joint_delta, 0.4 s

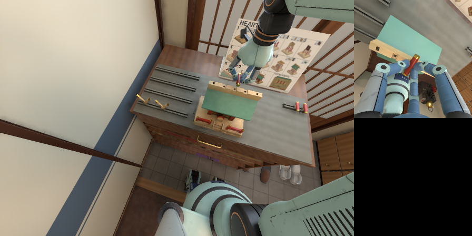R joints -15 6 98 -5 69 107, 421 99 266, 0 -4 -100, 0 -100 4, 6, tips 0 -16 146, 6 6 143, -5 6 143. Torso joints 276. Base. Camera 30 228 641, 40 12 -91, 30 -95 0

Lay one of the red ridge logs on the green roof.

R441500511493494562494t500515492i489490491m511490491 B500500500
